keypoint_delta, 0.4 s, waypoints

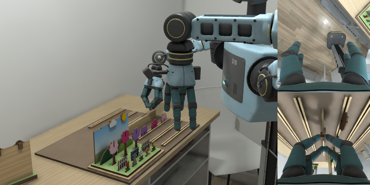R 48 584 1672, -20 93 -32, 85 0 -52, 6, tips 19 -13 130, 19 10 131, -19 6 130, -19 -3 130. L 99 341 902, 0 100 0, -12 0 99, 112, tips 19 66 131, 19 -66 131, -19 -66 131, -19 66 131. Base. Camera 676, 0 30 95, 100 1 0

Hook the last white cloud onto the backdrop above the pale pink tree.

R474421443505501497495501503t500526486i500463473m500464473r500536471 L500500500500500500500500500 B500500500
